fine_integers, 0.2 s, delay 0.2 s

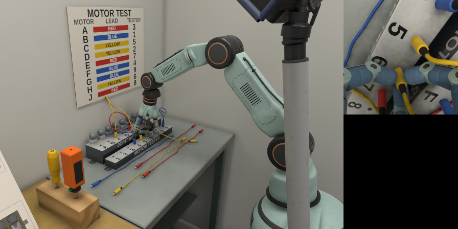R 566 -41 49, 13 1 -99, 99 1 13, 9, tips 0 -13 133, 11 6 134, -10 6 134. Base. Camera -106 853 587, 48 -79 -37, -85 -53 3
56627,-4072,4901,21485,21690,1409,925,0,-1334,13295,1100,590,13388,-1043,604,13391,0,0,0

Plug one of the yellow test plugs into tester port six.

56634,-4067,4773,21504,21703,1405,392,0,508,11916,-1118,-654,11194,1192,-635,11180,-6,0,0
